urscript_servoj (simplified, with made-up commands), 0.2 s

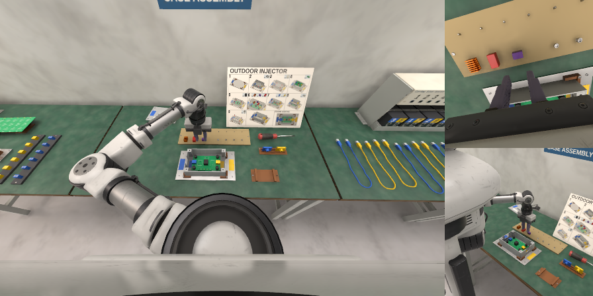R joints -68 81 90 110 -82 -93 -41, 696 104 64, -1 0 -100, -2 -100 0, 29. Torso joints 649. Base. Head 0 55. Camera 242 0 629, 57 0 -82, 0 -100 0
servoj([-1.1879, 1.4223, 1.5758, 1.9193, -1.4338, -1.6224, -0.7114])
rq_move(188)
set_torso([0.649])
set_base([0.000, 0.000, 0.0000])
set_head([0.0008, 0.9596])

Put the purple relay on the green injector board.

servoj([-1.1152, 1.4077, 1.5970, 1.8138, -1.4042, -1.5864, -0.6823])
set_base([0.000, 0.000, 0.0001])
set_head([-0.0007, 0.9588])
